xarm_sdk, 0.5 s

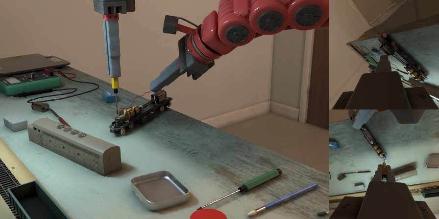R 655 -190 974, 0 0 -100, 27 96 0, 10. L 527 -247 909, 23 -75 -62, 45 65 -61, 0. Camera 991 447 1140, -54 -78 -32, -82 58 -3
right.set_servo_cartesian([654.8, -189.7, 974.2, -180.0, -0.2, 164.5])
right.set_gripper_position(105)
left.set_servo_cartesian([527.4, -247.1, 908.9, -135.5, 29.0, 170.9])
left.set_gripper_position(0)

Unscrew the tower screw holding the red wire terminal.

right.set_servo_cartesian([655.0, -190.0, 972.6, -179.9, -0.2, 110.0])
right.set_gripper_position(6)
left.set_servo_cartesian([527.2, -246.6, 905.7, -135.8, 28.7, 170.8])
left.set_gripper_position(4)
